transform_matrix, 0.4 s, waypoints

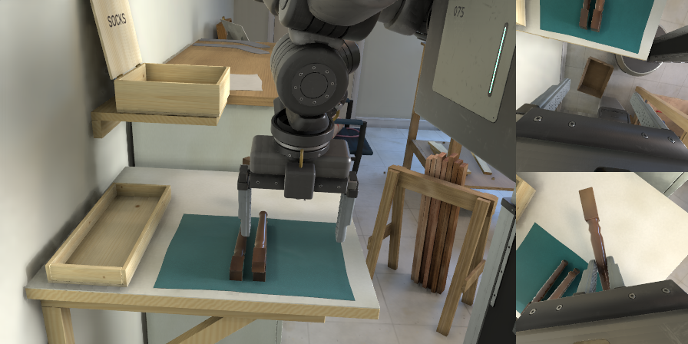R 385 -197 93, 25 -27 -93, -73 -69 0, 20. L 430 203 192, -2 -17 -99, -99 12 0, 110. Base. Camera 520 701 481, -8 -92 -39, -100 7 4
right matrix: 0.640 -0.725 0.254 0.385 -0.672 -0.688 -0.274 -0.197 0.373 0.005 -0.928 0.093; gripper: 0.020
left matrix: -0.123 -0.992 -0.022 0.430 -0.977 0.125 -0.171 0.203 0.172 0.000 -0.985 0.192; gripper: 0.110
base: 0.000 0.000 0.000

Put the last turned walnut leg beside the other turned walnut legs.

right matrix: 0.927 0.013 0.376 0.424 0.011 -1.000 0.008 -0.148 0.376 -0.003 -0.927 0.093; gripper: 0.000
left matrix: -0.123 -0.992 -0.021 0.430 -0.978 0.125 -0.170 0.202 0.171 0.000 -0.985 0.192
